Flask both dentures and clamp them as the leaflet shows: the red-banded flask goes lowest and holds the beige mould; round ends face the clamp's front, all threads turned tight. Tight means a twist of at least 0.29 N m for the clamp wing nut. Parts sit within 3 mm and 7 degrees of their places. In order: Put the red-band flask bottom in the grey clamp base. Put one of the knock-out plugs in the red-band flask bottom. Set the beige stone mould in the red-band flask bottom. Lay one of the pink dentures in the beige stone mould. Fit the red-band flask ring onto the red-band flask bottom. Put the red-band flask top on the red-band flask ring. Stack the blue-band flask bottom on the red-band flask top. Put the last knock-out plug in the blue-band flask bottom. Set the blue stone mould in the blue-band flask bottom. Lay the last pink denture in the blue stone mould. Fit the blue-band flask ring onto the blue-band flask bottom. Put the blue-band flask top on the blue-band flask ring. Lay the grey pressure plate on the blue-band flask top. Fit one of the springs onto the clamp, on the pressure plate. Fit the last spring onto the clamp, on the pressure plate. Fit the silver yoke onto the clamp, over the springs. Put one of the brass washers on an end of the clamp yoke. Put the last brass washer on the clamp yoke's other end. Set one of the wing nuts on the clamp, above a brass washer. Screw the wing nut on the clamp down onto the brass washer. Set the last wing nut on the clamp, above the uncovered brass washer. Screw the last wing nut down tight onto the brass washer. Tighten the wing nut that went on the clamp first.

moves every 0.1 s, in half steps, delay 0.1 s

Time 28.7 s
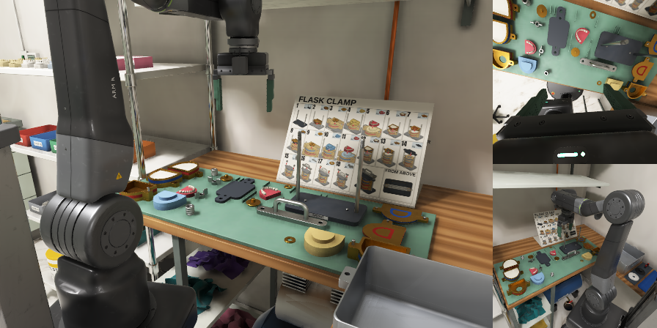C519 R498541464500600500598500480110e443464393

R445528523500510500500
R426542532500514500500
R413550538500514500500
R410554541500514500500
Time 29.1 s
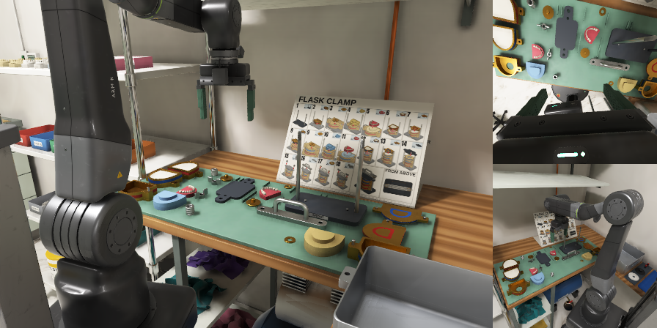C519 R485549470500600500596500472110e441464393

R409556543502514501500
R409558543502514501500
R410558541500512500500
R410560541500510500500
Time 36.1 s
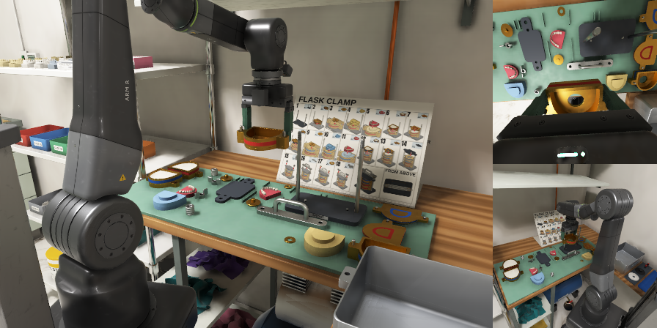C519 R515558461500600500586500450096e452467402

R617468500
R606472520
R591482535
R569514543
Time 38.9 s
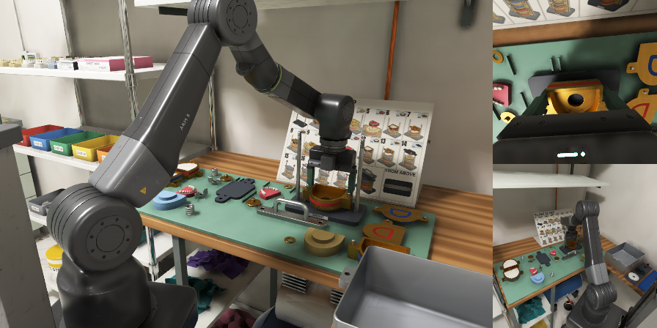C519 R554602473499600499587500450096e490492433

R496504498
R497504497
R498504499
R498502499
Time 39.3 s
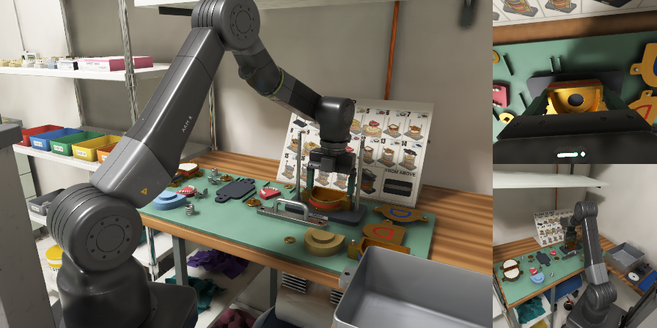C519 R554604473497600496587501450096e491494434

hold
hold
R498498499502500501500
R498500499
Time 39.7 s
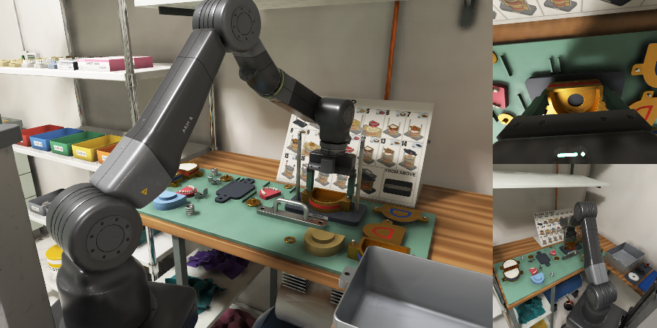C519 R554605473497600495587500450096e491494435

hold
hold
R498492499500500500500
hold
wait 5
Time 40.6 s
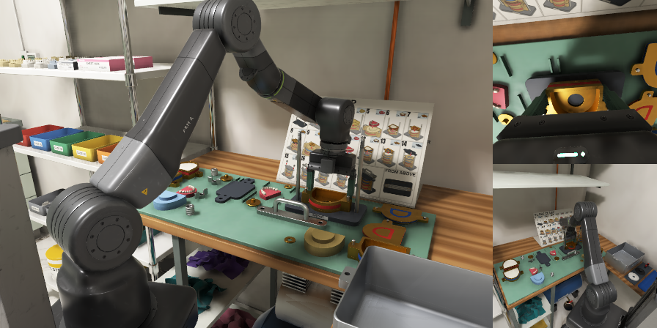C519 R554605473497600495587500450096e491494435

hold
R496498498500500500510
R496498498500500500509
hold
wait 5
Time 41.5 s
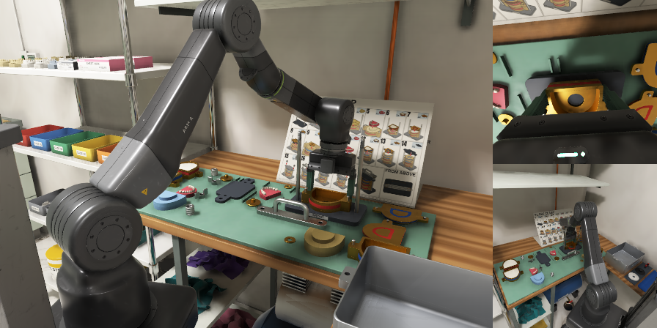C519 R554605473497600495587500450103e491494435

R498496499
R498488499503500499500
R498478499
R499466497
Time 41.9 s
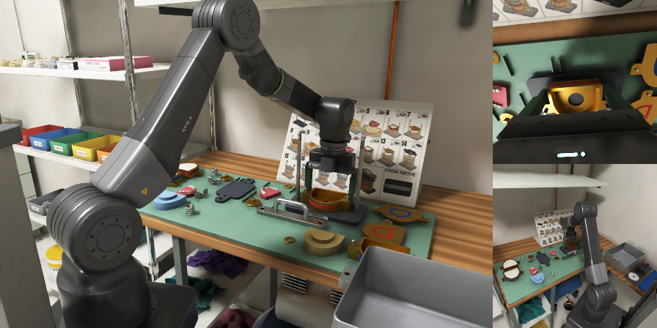C519 R554603473497600496587500450105e491494435

R500460500
R499462502503498499500
R499466502505498498500
R500462500506500496500
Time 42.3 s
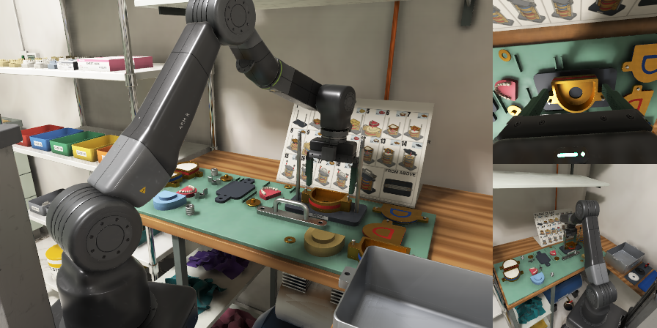C519 R554596474498600497587501451105e489491432

R498454499504500495460
R496426498503500497460
R494400500501500498460
R490384498500500500500
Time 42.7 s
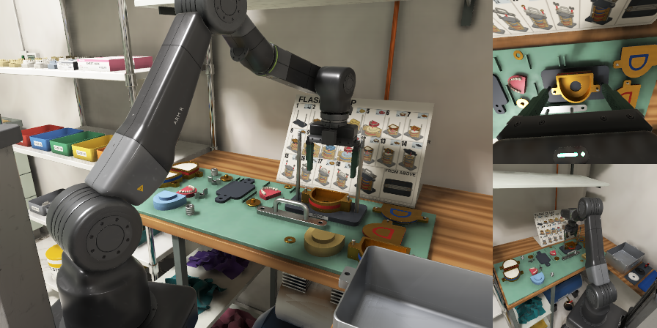C519 R555583474500600500587500451097e485486428

R485382500500500500460
R476386501500500500460
R464396503
R449424503
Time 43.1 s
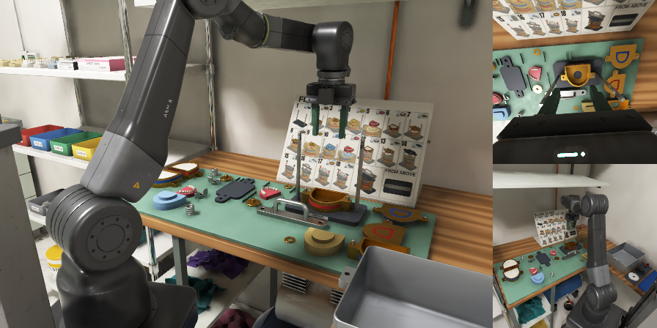C519 R551558474500600500587500451046e477480422

R433458505
R410494508499502502500
R394518511
R394544511
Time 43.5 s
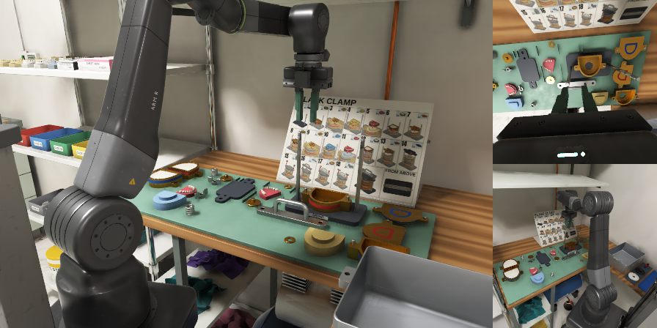C519 R534551476500600500587500450025e467474417

R401564509
R413580507
R422588507
R433596505
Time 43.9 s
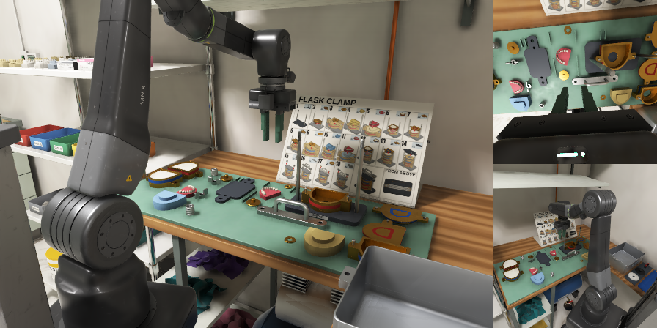C519 R514567478500600500586500450025e458471415

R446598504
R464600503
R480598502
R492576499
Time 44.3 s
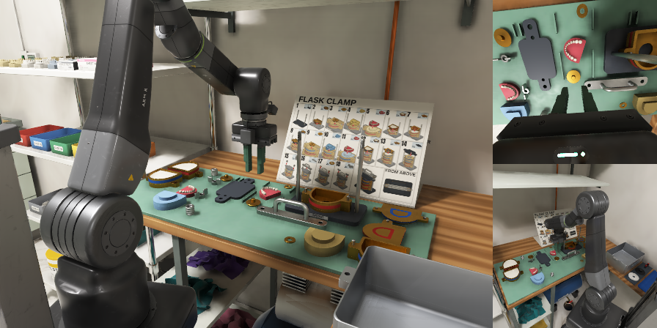C519 R504589479500600499587500450025e457473421

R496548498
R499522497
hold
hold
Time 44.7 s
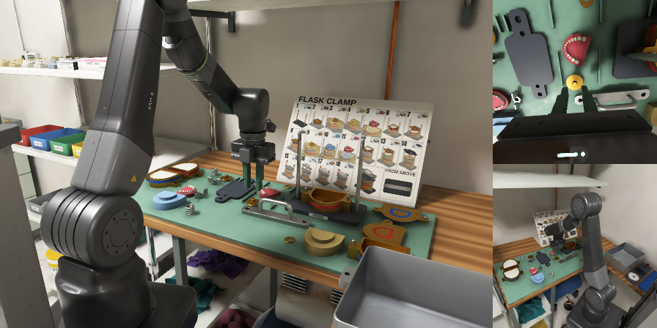C519 R504598479500600500587500450025e460476427

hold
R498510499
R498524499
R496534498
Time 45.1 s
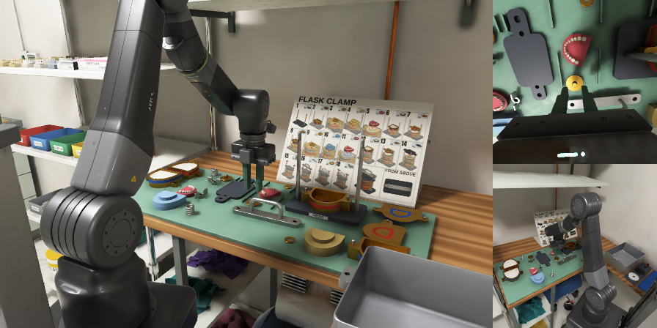C519 R504600479500600500587500450025e460477428

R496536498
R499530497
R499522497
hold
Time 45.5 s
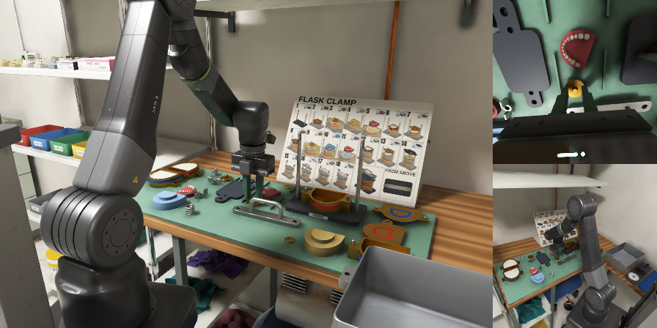C519 R503607479500600500587500450025e462479432

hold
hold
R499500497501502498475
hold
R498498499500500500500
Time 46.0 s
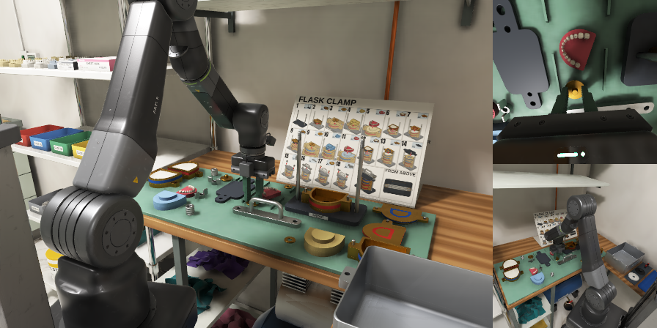C519 R503608479500600500586500449025e463480433

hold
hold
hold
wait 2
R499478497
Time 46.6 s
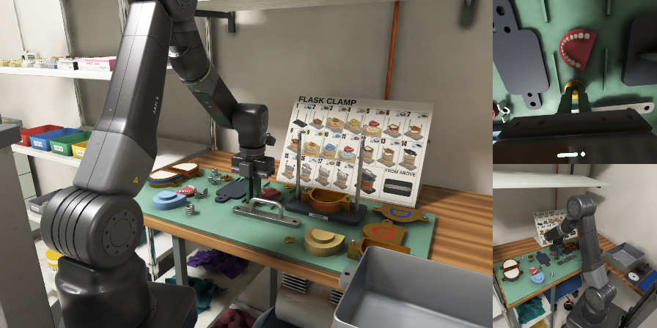C519 R503608479500600500586500449011e463480433

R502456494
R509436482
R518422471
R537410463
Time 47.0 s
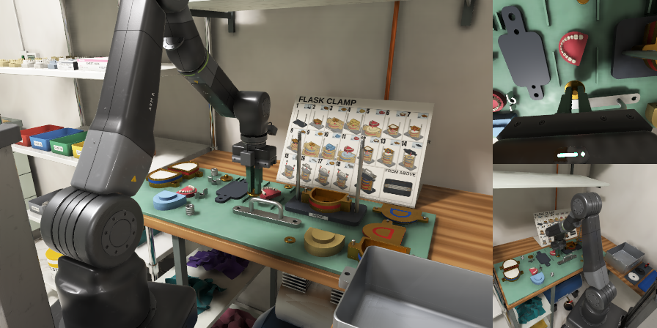C519 R505598477500600500586500449011e461476427

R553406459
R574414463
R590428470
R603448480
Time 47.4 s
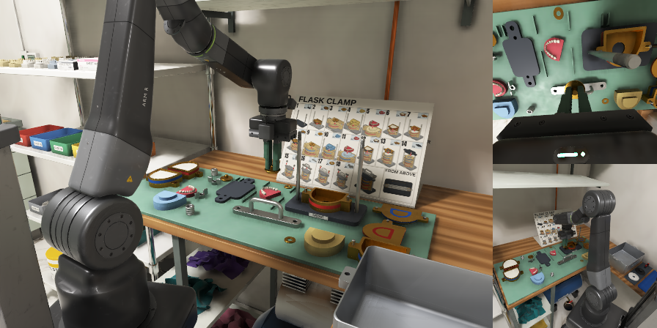C519 R519579469500600500586500449011e460472416

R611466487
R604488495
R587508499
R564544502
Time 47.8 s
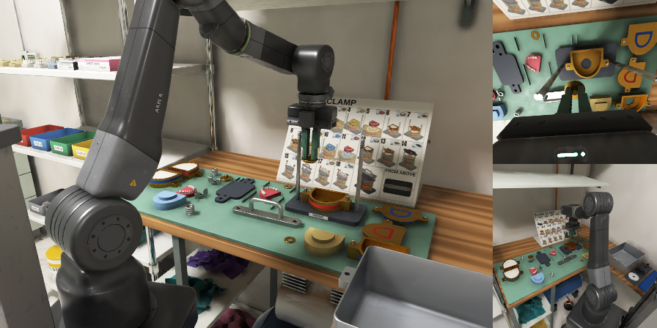C519 R539573467499600500586501449011e471475418

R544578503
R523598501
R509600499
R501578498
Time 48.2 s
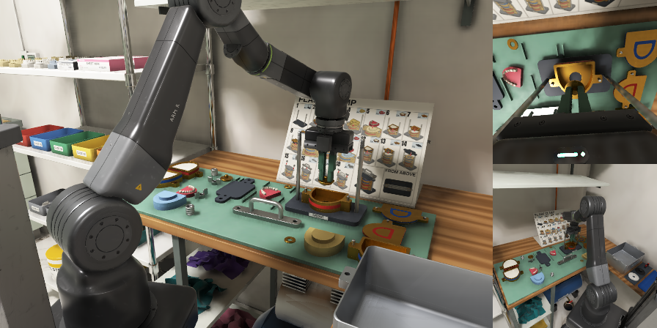C519 R551591468500600500586500449011e482483425

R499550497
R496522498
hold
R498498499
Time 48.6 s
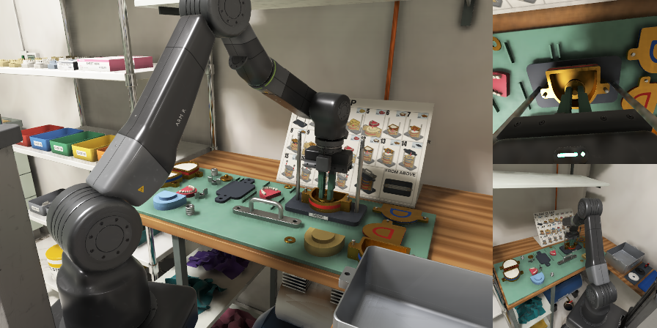C519 R551600468500600500586500449011e486487429

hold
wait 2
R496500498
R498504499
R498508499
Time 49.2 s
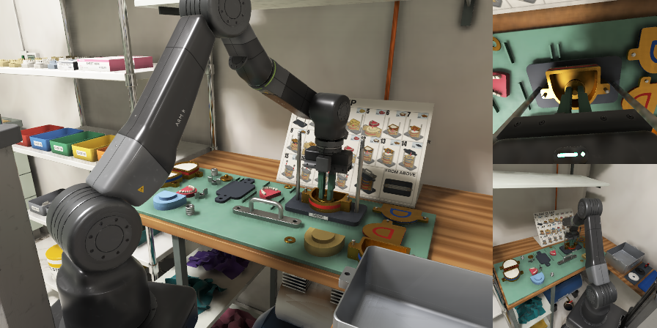C519 R551601468500600500586500449011e486488429

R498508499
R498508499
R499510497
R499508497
